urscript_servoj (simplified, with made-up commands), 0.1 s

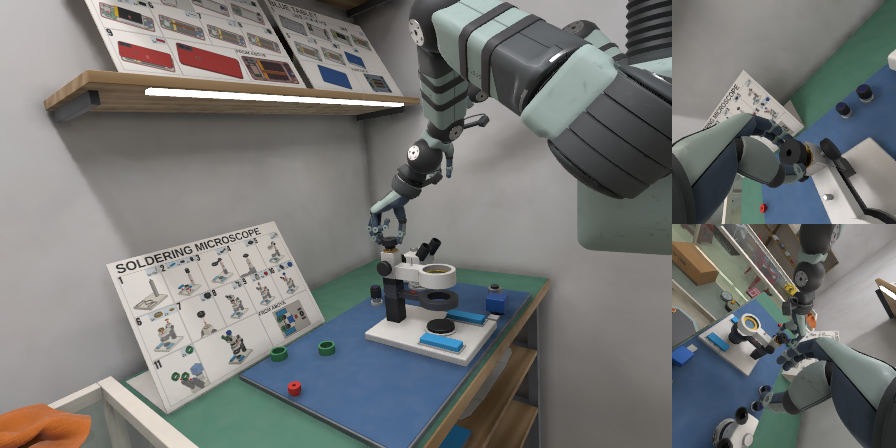R joints 155 38 14 97 6 -60 -93, 472 -238 344, -1 0 -100, 9 100 0, 42, tips 13 12 104, 20 67 105, 6 67 105, -8 34 55. L joints 135 -13 47 100 50 -3 28, 505 -21 225, 0 0 -100, -98 -17 0, 31, tips 13 -18 105, 20 -61 106, 5 -62 105, -8 -34 55. Torso joints 779. Base. Camera 41 677 420, 65 -74 -18, -76 -65 -11
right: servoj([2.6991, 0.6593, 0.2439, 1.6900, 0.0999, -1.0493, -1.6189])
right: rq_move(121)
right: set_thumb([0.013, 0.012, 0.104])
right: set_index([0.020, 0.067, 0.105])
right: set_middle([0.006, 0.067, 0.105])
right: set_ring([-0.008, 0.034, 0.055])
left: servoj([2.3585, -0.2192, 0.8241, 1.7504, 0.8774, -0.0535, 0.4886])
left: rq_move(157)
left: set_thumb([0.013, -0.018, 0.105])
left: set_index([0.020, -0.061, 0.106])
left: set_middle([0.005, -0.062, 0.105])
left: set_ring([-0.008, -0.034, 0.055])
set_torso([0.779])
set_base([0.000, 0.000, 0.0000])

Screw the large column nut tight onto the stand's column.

right: rq_move(122)
left: servoj([2.3587, -0.2153, 0.8240, 1.7533, 0.8732, -0.0481, 0.4858])
left: rq_move(207)
left: set_thumb([0.014, -0.030, 0.102])
left: set_index([0.019, -0.054, 0.104])
left: set_middle([0.005, -0.056, 0.104])
left: set_ring([-0.008, -0.034, 0.052])
set_base([0.000, 0.000, -0.0001])
